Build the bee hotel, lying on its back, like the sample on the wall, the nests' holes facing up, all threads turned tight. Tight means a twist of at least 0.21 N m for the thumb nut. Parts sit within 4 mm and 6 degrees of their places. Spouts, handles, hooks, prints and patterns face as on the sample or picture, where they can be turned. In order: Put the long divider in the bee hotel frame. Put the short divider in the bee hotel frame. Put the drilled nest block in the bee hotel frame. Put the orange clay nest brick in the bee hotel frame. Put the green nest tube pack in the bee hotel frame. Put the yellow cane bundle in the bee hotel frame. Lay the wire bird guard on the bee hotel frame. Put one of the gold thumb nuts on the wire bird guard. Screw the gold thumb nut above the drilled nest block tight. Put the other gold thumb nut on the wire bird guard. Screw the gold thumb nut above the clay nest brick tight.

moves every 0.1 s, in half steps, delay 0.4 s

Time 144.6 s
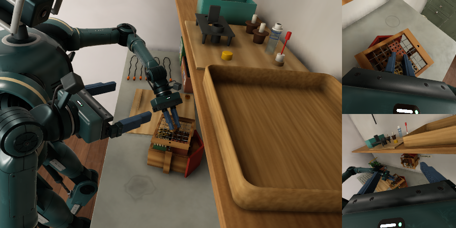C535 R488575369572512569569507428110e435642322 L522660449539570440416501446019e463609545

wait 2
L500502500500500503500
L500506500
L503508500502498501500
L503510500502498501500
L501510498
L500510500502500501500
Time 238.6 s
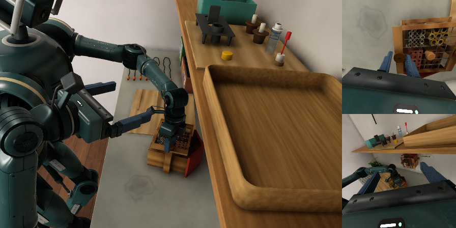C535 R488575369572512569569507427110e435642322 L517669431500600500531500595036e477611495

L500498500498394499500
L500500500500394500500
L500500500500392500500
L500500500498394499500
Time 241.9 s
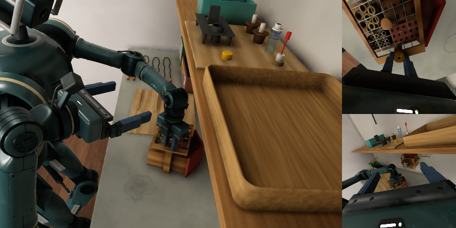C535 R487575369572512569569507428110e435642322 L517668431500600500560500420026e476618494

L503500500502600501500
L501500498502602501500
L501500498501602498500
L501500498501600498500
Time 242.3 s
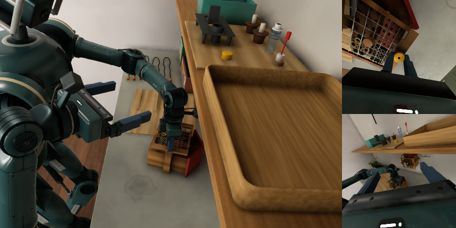C535 R487575370572512569569507428110e435642322 L517668431500600500491500400026e477616495

L501500498501600498500
L501500498501600498500
L501500498501600498500
L501500498501600498500
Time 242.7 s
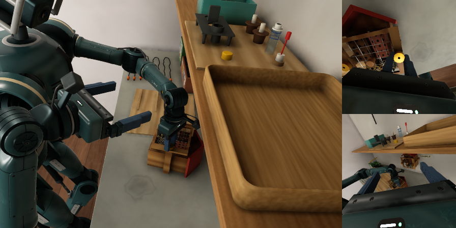C535 R488575370572512569569507428110e435642322 L517668431500600500433500426026e477615495

L500500497501602498500
L500500497501598498500
L500500497501574498500e501502496
L500500497501552498500
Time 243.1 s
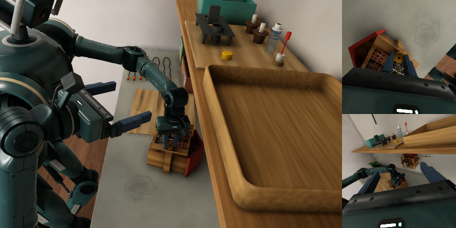C535 R488575370572512569569507428110e435642322 L517669431499600499400499498026e477613495

L500500497501542498500
L500500497501538498500
L500500497501538498500
L500500497500538500500
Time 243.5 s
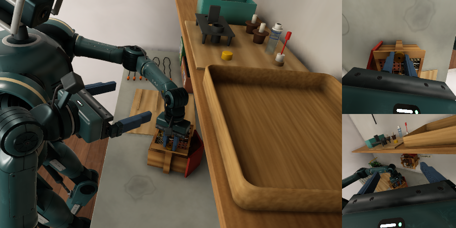C535 R488575370572512569569507428110e435642322 L517669431500600500415500552026e477613495

L500500497500540500500
L500500497500538500500
L500500497500530500500
L500500500500490500500
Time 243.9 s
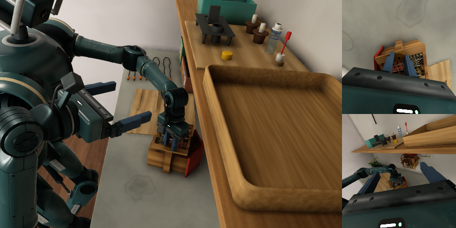C535 R487575370572512569569507428110e435642322 L517669431500600500432500573026e477613495

hold
hold
hold
hold
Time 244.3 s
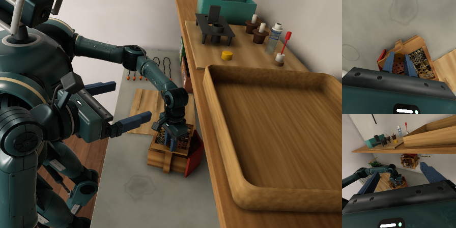C535 R487575370572512569569507428110e435642322 L517669431500600500445500584026e477612495

L500500500500504500500
L500500500500510500500
L500500500500510500500
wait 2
L500500500500504500514
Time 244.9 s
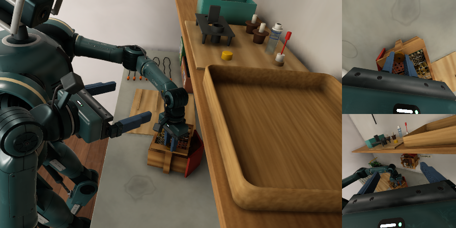C535 R488575369572512569569507428110e435642322 L517669431500600500440500580026e477612495

hold
hold
hold
hold
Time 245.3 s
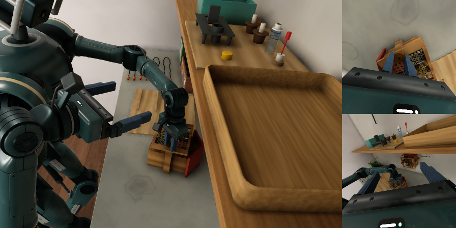C535 R487575369572512569569507428110e435642322 L517669431500600500442500581026e477612495

hold
L500482500500500500540
L500462500
L498440499
L490432500
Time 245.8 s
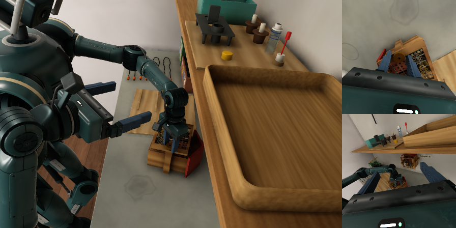C535 R488575369572512569569507428110e435642322 L517669431500600500443500582040e477612495

L459440503
L424460508
L401480509
L391492509
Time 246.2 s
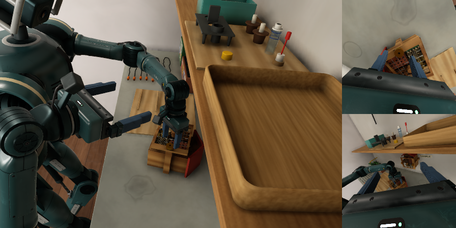C535 R488575369572512569569507428110e435642322 L516657431500600500443500582068e478607496

L388498510
L394500509
L418500506
L445500505
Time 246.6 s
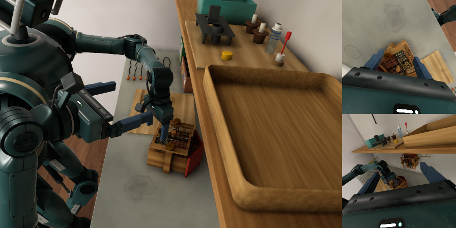C535 R487575370572512569569507428110e435642322 L500652433501600500443500582080e478605503

L473500503
hold
L498502499
hold
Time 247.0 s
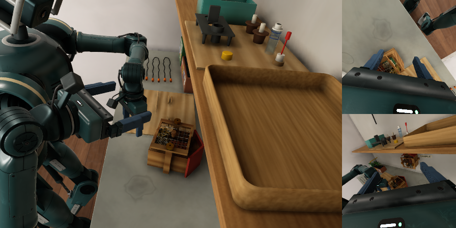C535 R487575369572512569569507428110e435642322 L480651435501600500443500582080e477606509

hold
hold
hold
hold
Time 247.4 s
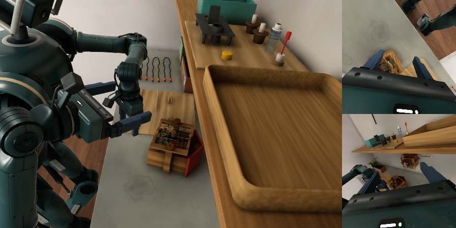C535 R488575369572512569569507428110e435642322 L479651435500600500443500582080e477606509

hold
hold
hold
hold
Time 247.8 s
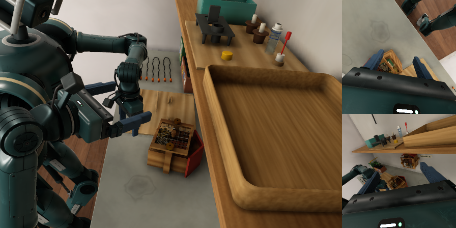C535 R488575369572512569569507428110e435642322 L479651435500600500443500582080e477606509

hold
hold
hold
hold
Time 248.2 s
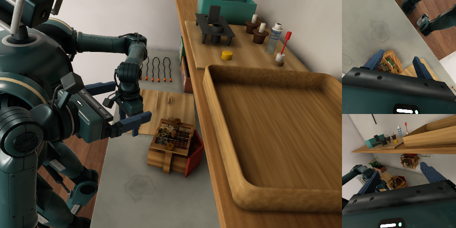C535 R488575369572512569569507428110e435642322 L479651435500600500443500582080e477606509

done
